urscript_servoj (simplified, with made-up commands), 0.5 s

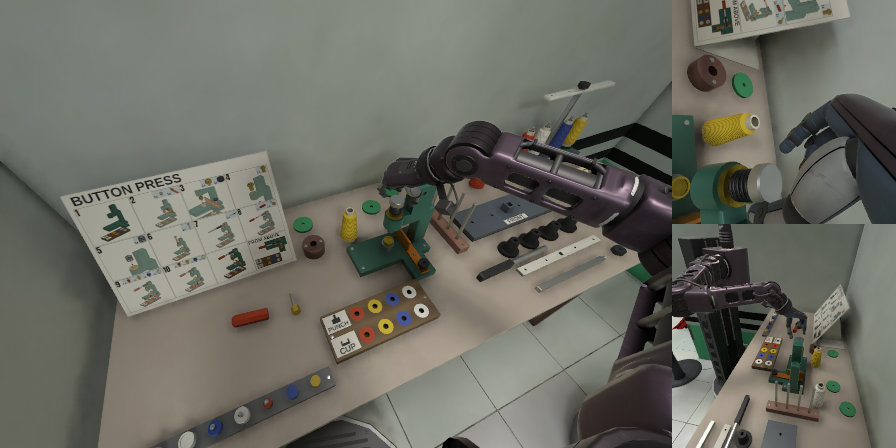R joints 83 63 -82 110 75 -53 -12, 529 -201 212, 28 -18 -94, 56 83 0, 31, tips 13 9 105, 13 69 106, 5 36 58, -8 34 51, -18 33 47. Torso joints 682. Base. Camera 129 -14 601, 66 -9 -75, -14 -99 0
servoj([1.4443, 1.0984, -1.4345, 1.9174, 1.3174, -0.9187, -0.2106])
rq_move(157)
set_thumb([0.013, 0.009, 0.105])
set_index([0.013, 0.069, 0.106])
set_middle([0.005, 0.036, 0.058])
set_ring([-0.008, 0.034, 0.051])
set_little([-0.018, 0.033, 0.047])
set_torso([0.682])
set_base([0.000, 0.000, 0.0000])

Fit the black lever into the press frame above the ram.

servoj([1.4485, 1.2295, -1.4116, 2.1863, 1.4457, -0.9324, -0.3061])
set_index([0.013, 0.070, 0.106])
set_middle([0.005, 0.036, 0.062])
set_ring([-0.008, 0.034, 0.054])
set_little([-0.018, 0.033, 0.049])
